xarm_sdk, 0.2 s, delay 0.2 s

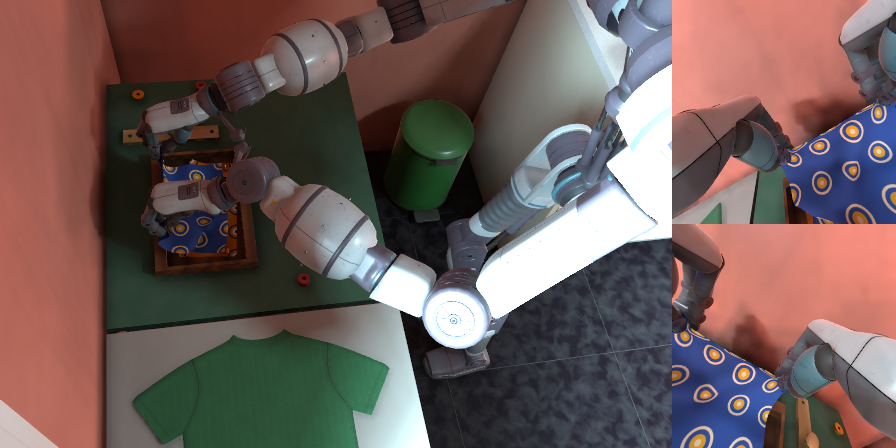R 845 -203 123, 34 1 -94, 94 0 34, 0, tips 18 50 152, 30 59 154, 3 60 154. L 839 -18 124, 34 0 -94, -94 0 -34, 0, tips 20 -51 153, 31 -63 155, 6 -60 154. Base. Camera 724 698 1349, -17 -48 -86, -98 16 11
right.set_servo_cartesian([845.2, -202.6, 122.8, 159.9, -0.5, 90.2])
right.set_gripper_position(0)
right.move_thumb(18.3, 49.6, 152.4)
right.move_index(30.3, 59.4, 153.9)
right.move_middle(3.5, 59.7, 154.0)
left.set_servo_cartesian([838.8, -18.5, 123.6, -160.0, 0.0, -89.9])
left.set_gripper_position(0)
left.move_thumb(20.2, -50.8, 152.9)
left.move_index(31.2, -63.0, 155.1)
left.move_middle(6.3, -60.5, 154.0)
base.move(0.0, 0.0, 0.0)

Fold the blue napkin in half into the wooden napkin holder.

right.set_servo_cartesian([827.6, -202.5, 116.9, 159.9, -0.5, 90.2])
right.move_thumb(26.0, 85.1, 135.9)
right.move_index(27.8, 35.7, 141.9)
right.move_middle(6.6, 48.5, 147.7)
left.set_servo_cartesian([823.6, -17.8, 117.1, -160.0, 0.1, -89.9])
left.move_thumb(26.5, -87.5, 134.5)
left.move_index(28.3, -35.8, 141.6)
left.move_middle(6.9, -48.3, 146.8)
